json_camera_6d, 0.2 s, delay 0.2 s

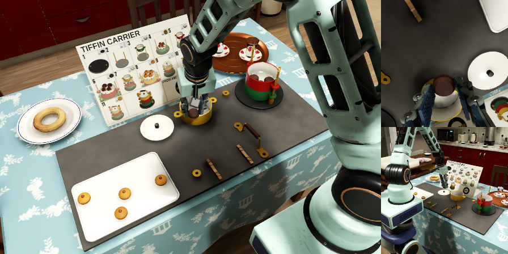R 10 -55 923, -3 46 89, -98 18 -13, 36. Base. Camera 829, -2 -65 -76
{"arm": {"position": [0.010, -0.055, 0.923], "rotation": [0.219, 0.868, -0.446, -0.975, 0.179, -0.129], "gripper": 0.036}, "base": [0.000, 0.000, 0.000]}

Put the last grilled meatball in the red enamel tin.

{"arm": {"position": [0.094, -0.127, 0.965], "rotation": [0.060, 0.890, -0.452, -0.998, 0.057, -0.019], "gripper": 0.034}, "base": [0.000, 0.000, 0.000]}
